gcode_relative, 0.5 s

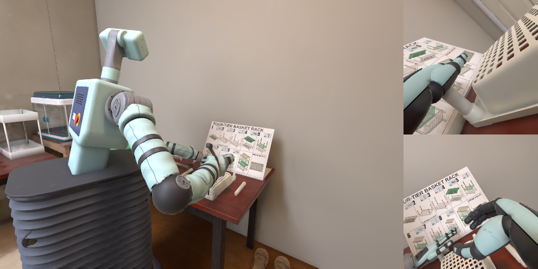R 488 -253 786, 37 88 -31, 92 -39 2, 36, tips 13 15 104, 20 64 105, 5 64 106. L 624 -89 622, 34 -34 -87, -61 62 -49, 25, tips 47 -87 62, 22 -120 82, 4 -129 86. Base. Camera -140 -850 1109, 63 74 -24, 77 -64 2

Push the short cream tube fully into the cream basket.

T1 G91 G1 X0.3 Y-0.1 Z-0.2 A0.1 B0.1 C0.0 S36.2
T2 G91 G1 X0.9 Y-1.4 Z76.4 A0.0 B0.0 C0.0 S24.8
